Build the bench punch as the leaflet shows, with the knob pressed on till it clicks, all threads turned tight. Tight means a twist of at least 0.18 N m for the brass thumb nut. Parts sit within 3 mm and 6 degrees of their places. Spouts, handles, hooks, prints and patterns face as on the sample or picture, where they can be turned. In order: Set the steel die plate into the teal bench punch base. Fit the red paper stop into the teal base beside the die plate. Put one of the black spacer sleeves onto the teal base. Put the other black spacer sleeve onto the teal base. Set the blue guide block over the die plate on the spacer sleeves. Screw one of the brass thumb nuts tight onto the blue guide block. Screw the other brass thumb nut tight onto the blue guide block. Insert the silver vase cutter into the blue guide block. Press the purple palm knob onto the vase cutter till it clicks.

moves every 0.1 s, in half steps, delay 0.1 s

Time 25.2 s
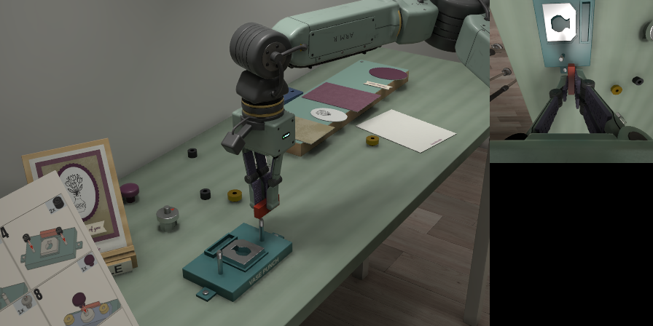C530 R500647482501600500423500564010e582589526

R423498448
R442508459501496502500
R461516473
R480520487
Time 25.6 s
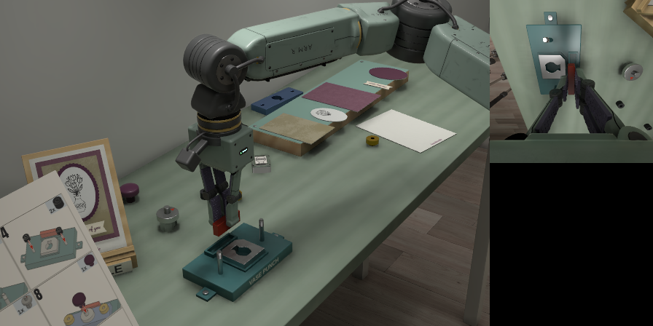C530 R485647472500600501422500562010e565590517

R492522496498500501500
R500518500
R501510502
R501504502
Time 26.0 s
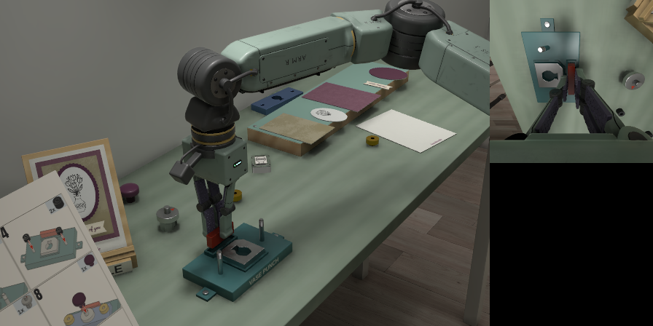C530 R484651471500600500422500562010e562592516

hold
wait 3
R500502500
R499504498
R499506498
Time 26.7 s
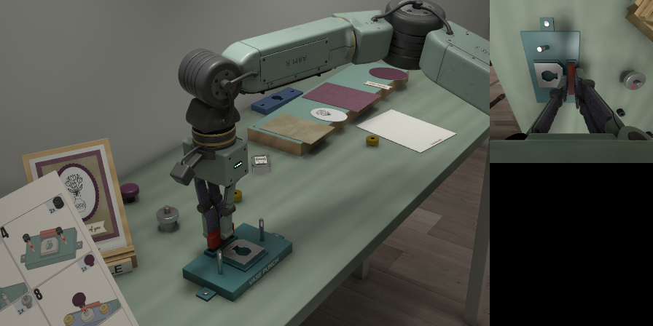C530 R484651471500600500422500562010e562592516

R500508500
R501510502
R500512500
R500512500
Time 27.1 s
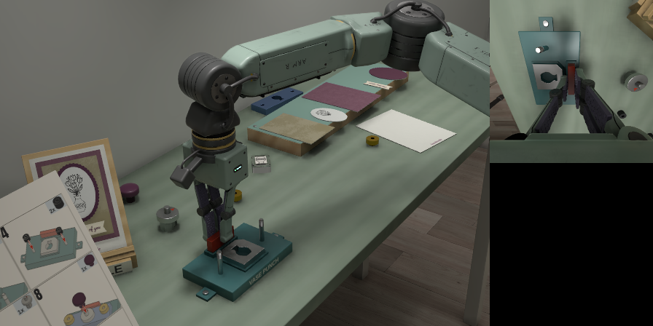C530 R484653471500600500422500562010e562593517

R500508500
R500504500
hold
hold
R500502500500500500510
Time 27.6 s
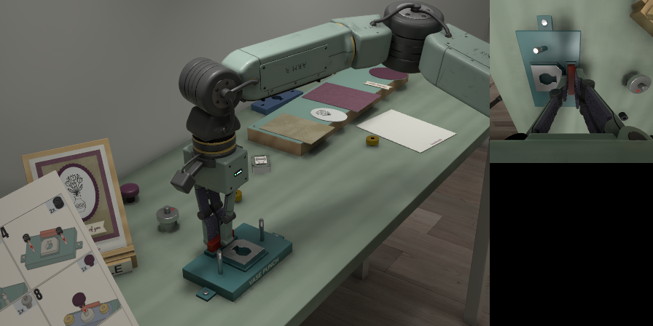C530 R484655471500600500422500562010e562594517

R500502500500500500508
hold
hold
R500502500
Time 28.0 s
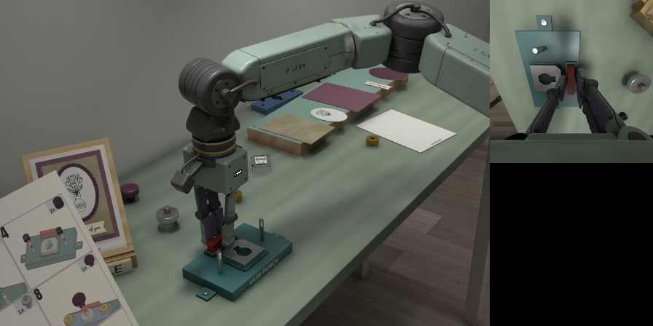C530 R484655471500600500422500562018e562594517

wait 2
R500496500
R500486500
R500470500
R500456500
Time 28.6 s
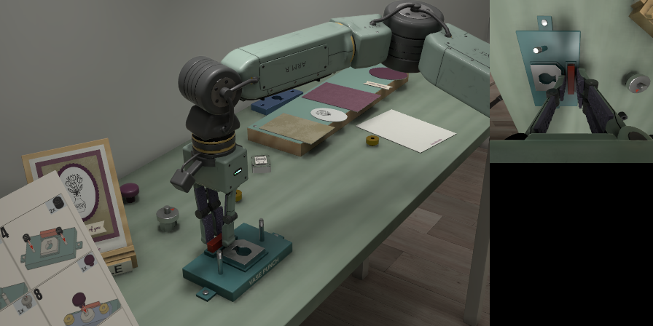C530 R484653471500600500422500562019e562592516

R500448507500502500500
R498446516501506502517
R499460534503512505500
R495480551504520509500
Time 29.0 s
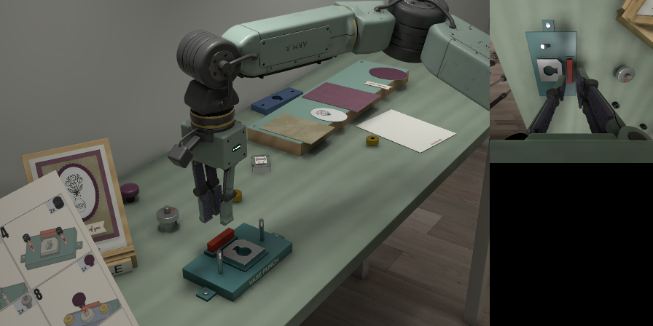C530 R484644473499600500423499564019e563588516

R494498574504526514500
R492512589505532518500
R493518591503534519500
R494516585503536519500
